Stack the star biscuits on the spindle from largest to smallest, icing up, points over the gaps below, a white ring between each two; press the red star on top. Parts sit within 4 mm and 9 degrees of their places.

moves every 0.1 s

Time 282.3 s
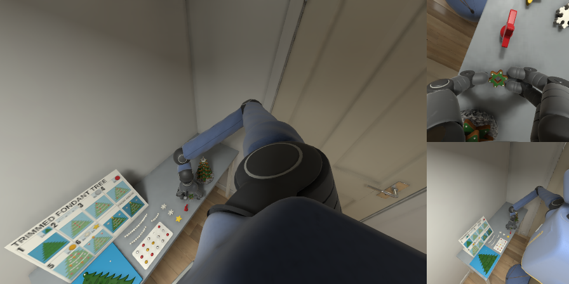C543 R463725359500600500401500515034t500471659i515528660m485528660e548597410 E445543

hold
R500502498
R500506498
hold
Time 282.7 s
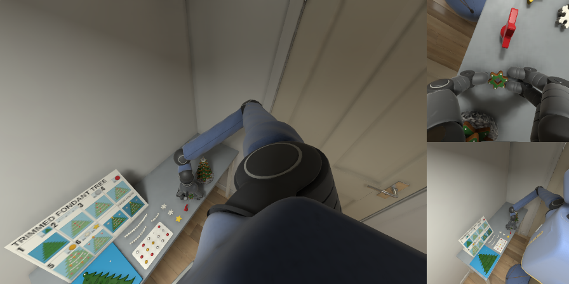C543 R462726359500600500401500515034t500471659i515528660m485528660e548597410 E445543

R500500499
hold
Rm500500501
Rt500504500i500496500m500497500
Rt500512500i500488500m500489500
Rm500489500
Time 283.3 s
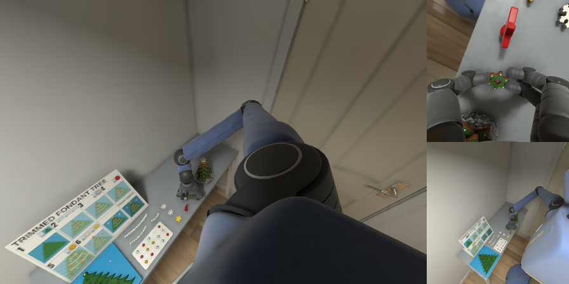C543 R462726359499600500401499515027t500475658i515524660m485525660e548597410 E445543

Rt500498500i500493500m500500501
Rt500498499i500503500m500499499
Rt500501497i500503498m500497497
Rt500504497i500501498m500496498
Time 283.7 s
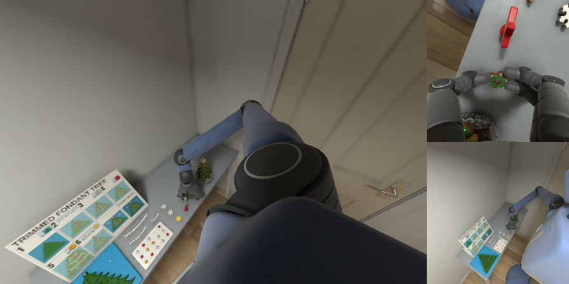C543 R462726359499600500401499515024t500475658i515520660m485524659e548597410 E445543

Rt500504498
Rt500506498i500497499m500494499
Rt500505499
Ri500498500
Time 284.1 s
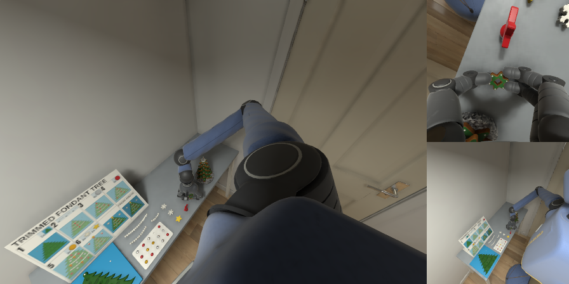C543 R462726359499600500401499515022t500477658i515518658m485524659e548597410 E445543

R500499498
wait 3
R500498498
hold
R500497499
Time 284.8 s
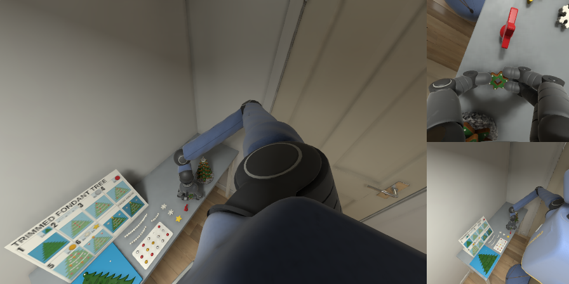C543 R462726359499600500401499515022t500477658i515517658m485524660e548597410 E445543

R500495499t500506498i500498500m500493498
R500494499
R500494498
R501493499500499500500
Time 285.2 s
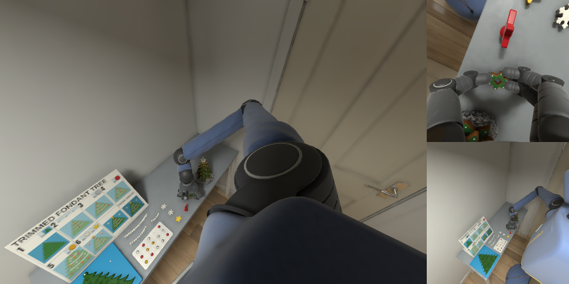C543 R462724359499600500401499515021t500477658i515517659m485524660e548597410 E445543

R501488500500496500500
R502482501500491500500
R504470503501484500500
R506459506501477500500
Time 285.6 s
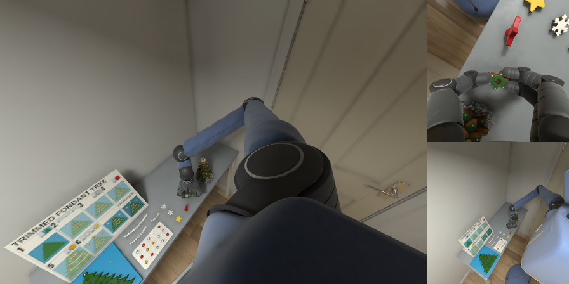C543 R463717360499600500400499501021t500477658i515517659m485524660e550593411 E445543

R507452509500471500500
R508451511500468500500e519469503
R508452513500467499500
R508455514500467499500
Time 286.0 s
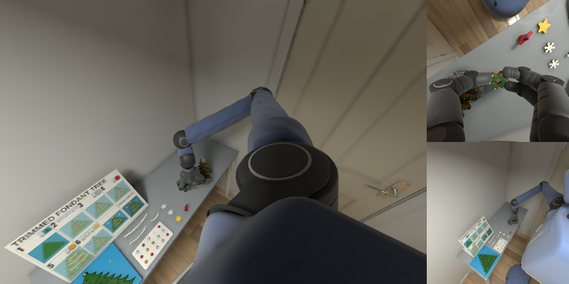C543 R466697365499600500410499457021t500477658i515517659m485524660e557580412 E445543

R508458515500466499500
R508461516500466500500
R508464517500466500500
R509467519500466499500
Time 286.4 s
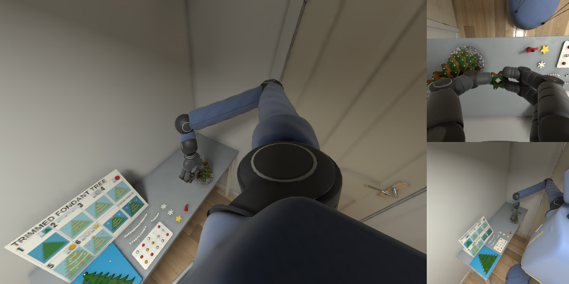C543 R469682371499600499437499423021t500477658i515517659m485524660e567572411 E445543

R509472521501467499500
R509476524501467500500
R511481526500467500500
R513485528500467500500
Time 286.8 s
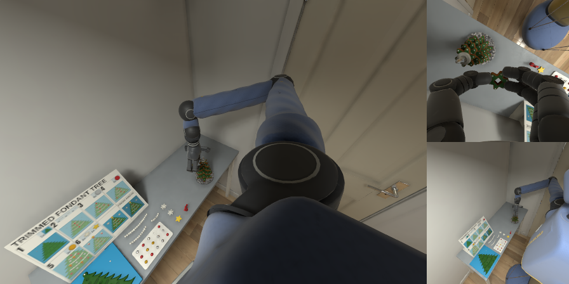C543 R473671381499600500481499402021t500477658i515517659m485524660e576566409 E445543

R515488529501469500500
R515491527501474500500
R512493521501481500500
R508495514500488500500
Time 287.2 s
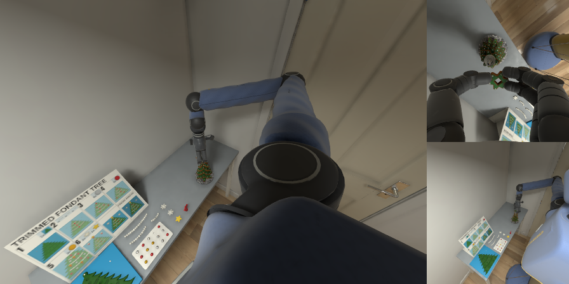C543 R480666394500600499525499403021t500477658i515517659m485524660e584563405 E445543

R504497506
R501498501
R500498499501500500500
Rt500505498i500498499m500492497
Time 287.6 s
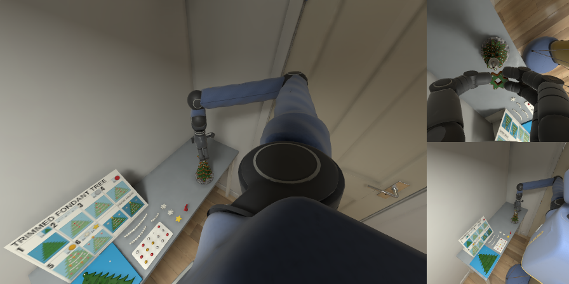C543 R481666396500600499530499405021t500477658i515517659m485524660e585562405 E445543

R501499499
R504500503500499498500
R508502507499499496500
R509505508498499496500e500496501
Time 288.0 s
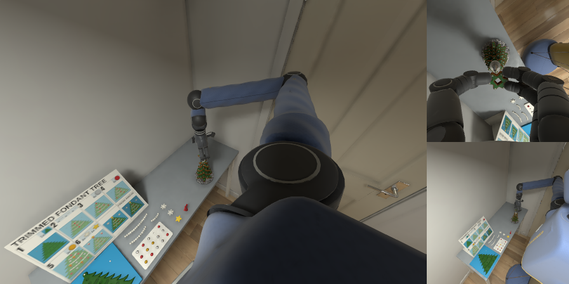C543 R482666398502600499531499405021t500477659i515517659m485523660e585562405 E445543

R508507507499499497500e498495501
R504510503500499498500e498499501
R502514499e498502501
R500516498
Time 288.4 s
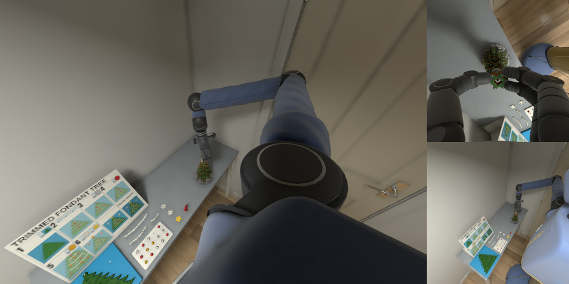C543 R485672400506600497532496405021t500477659i515517659m485523660e583561405 E445543

R500515499500500500500
R500513498
R501509498
R501504498
